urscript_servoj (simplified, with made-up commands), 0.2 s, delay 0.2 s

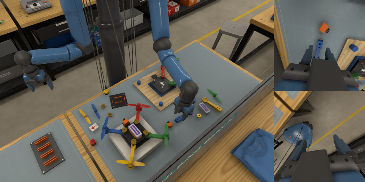R joints 67 -9 121 0 -112 -57, 191 -480 910, 0 0 -100, -17 -98 0, 94. L joints 0 21 74 0 -96 -72, 567 218 858, 0 0 -100, -95 -31 0, 44. Torso joints 748. Base. Camera 989 -162 1720, -59 19 -78, 30 95 0
right: servoj([1.1754, -0.1614, 2.1180, 0.0016, -1.9574, -0.9996])
right: rq_move(0)
left: servoj([0.0051, 0.3721, 1.2976, 0.0004, -1.6688, -1.2573])
left: rq_move(135)
set_torso([0.748])
set_base([0.000, 0.000, 0.0000])

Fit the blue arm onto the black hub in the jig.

left: servoj([0.0057, 0.3707, 1.2893, 0.0016, -1.6538, -1.2563])
set_base([0.000, 0.000, 0.0001])
